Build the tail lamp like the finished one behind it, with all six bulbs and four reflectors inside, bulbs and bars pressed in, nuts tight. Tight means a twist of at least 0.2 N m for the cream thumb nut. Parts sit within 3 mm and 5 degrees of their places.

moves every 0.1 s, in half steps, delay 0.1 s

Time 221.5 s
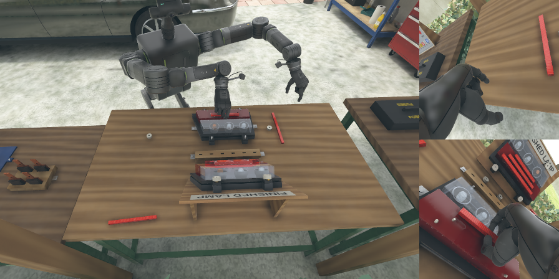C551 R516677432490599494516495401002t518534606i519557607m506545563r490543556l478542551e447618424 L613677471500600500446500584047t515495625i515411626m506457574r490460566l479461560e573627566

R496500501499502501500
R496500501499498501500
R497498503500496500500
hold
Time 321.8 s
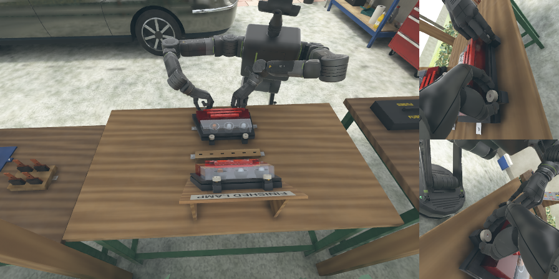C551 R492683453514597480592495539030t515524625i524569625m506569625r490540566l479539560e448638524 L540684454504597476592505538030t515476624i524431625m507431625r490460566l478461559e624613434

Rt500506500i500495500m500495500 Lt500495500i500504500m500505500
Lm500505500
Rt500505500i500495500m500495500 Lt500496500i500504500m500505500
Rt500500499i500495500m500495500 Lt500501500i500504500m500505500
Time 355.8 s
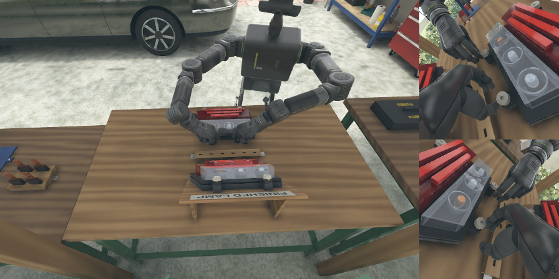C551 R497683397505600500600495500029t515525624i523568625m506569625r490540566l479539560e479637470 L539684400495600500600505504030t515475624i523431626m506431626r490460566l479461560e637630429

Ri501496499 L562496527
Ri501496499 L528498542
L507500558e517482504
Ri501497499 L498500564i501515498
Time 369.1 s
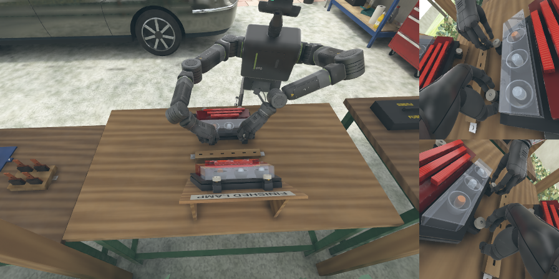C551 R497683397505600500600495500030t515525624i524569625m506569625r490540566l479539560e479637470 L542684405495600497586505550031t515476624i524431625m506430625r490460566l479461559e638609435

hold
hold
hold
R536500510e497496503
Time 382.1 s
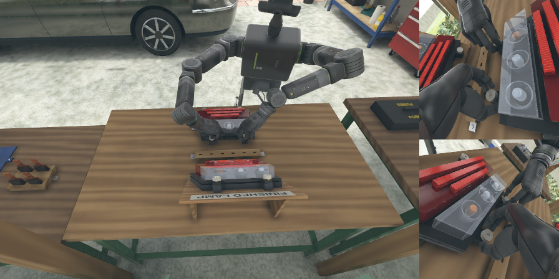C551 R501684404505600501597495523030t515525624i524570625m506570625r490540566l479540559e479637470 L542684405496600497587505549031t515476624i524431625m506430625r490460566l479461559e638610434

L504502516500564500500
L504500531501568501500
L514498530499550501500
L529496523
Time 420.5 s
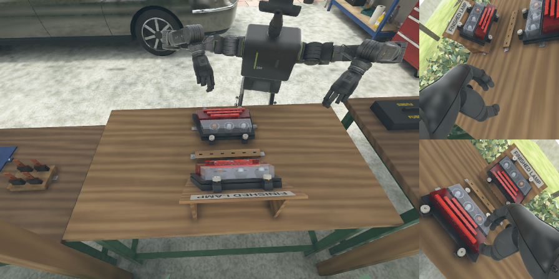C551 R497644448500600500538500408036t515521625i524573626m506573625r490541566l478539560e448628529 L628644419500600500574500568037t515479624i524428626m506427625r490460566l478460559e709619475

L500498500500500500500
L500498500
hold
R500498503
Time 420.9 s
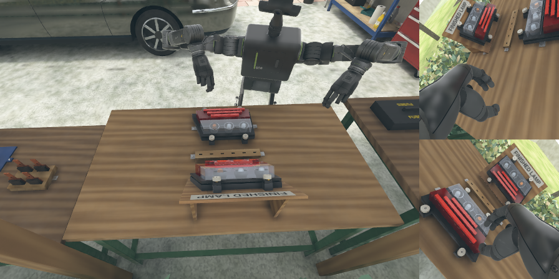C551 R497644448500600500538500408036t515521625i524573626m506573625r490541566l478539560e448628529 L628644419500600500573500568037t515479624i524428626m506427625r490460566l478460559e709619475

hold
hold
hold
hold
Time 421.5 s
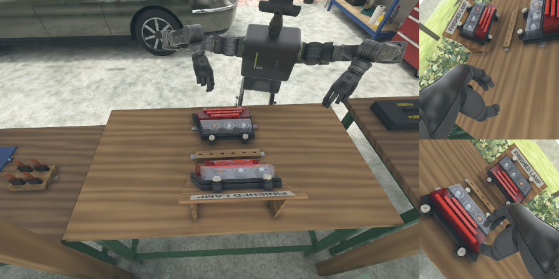C551 R496644448500600500538500408036t515521625i524573626m506573625r490541566l478539560e448628529 L628644419500600500574500568037t515479624i524428626m506427625r490460566l478460559e709619475

done
